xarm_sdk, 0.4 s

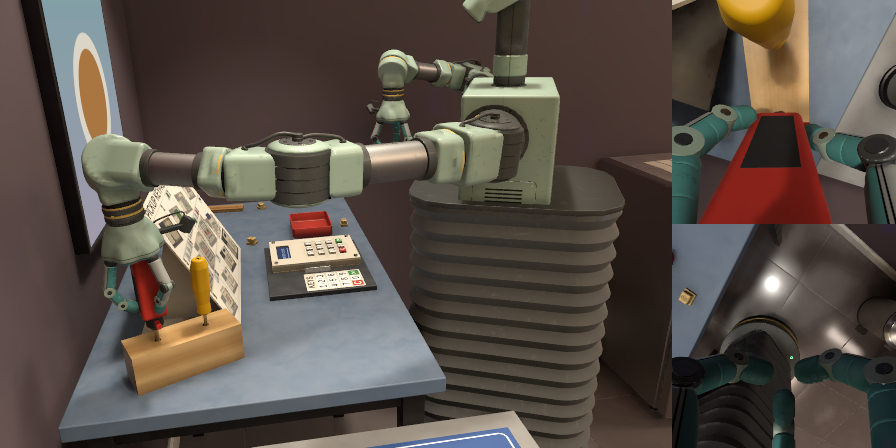R 341 -384 1049, 0 0 -100, -86 -50 0, 20, tips 0 -18 133, 16 9 133, -15 9 133. L 561 521 1004, -6 -5 -100, -97 23 5, 41, tips 0 24 146, 38 -12 148, -14 -18 143. Base. Camera 7 1225 1446, 29 -89 -35, -96 -29 -4
right.set_servo_cartesian([341.1, -384.1, 1049.2, -179.9, 0.1, -59.9])
right.set_gripper_position(117)
right.move_thumb(0.0, -17.5, 132.6)
right.move_index(15.9, 8.6, 132.7)
right.move_middle(-15.4, 8.8, 132.8)
left.set_servo_cartesian([561.2, 520.7, 1003.6, 177.4, -3.7, -103.3])
left.set_gripper_position(248)
left.move_thumb(0.0, 23.9, 145.6)
left.move_index(37.8, -11.6, 148.0)
left.move_middle(-13.6, -18.2, 143.5)
base.move(0.0, 0.0, 0.0)

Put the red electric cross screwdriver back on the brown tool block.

right.set_servo_cartesian([341.2, -384.3, 1049.1, -179.9, 0.1, -59.9])
right.set_gripper_position(115)
right.move_index(15.1, 8.0, 132.8)
right.move_middle(-14.6, 8.2, 132.8)
left.set_servo_cartesian([560.9, 520.4, 1004.1, 177.4, -3.8, -103.3])
left.set_gripper_position(297)
left.move_thumb(0.0, 29.1, 146.1)
left.move_index(41.7, -13.6, 148.3)
left.move_middle(-17.9, -20.7, 143.8)
base.move(-0.1, 0.1, 0.0)
